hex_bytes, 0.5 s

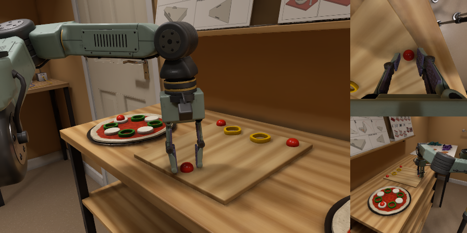R 1 264 549, 0 100 0, -100 0 -6, 40. Base. Camera 300, -2 29 96, 100 8 0

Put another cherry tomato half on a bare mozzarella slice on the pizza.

7FE7FD83A7FF809803CDA800800800
